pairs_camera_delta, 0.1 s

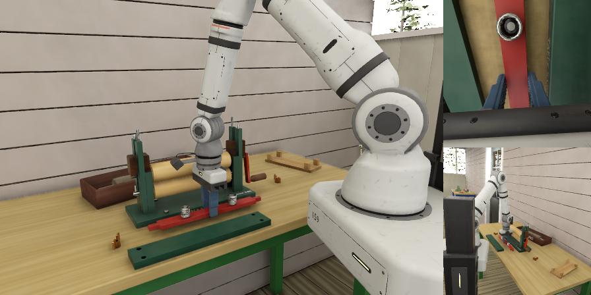R -32 167 831, 2 97 25, -50 -21 84, 30. Base. Camera 390, -2 -97 -24

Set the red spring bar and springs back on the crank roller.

position x=-1 y=-46 z=-10 grip=-10 | base forward=+0 left=+0 turn_left=+0.0
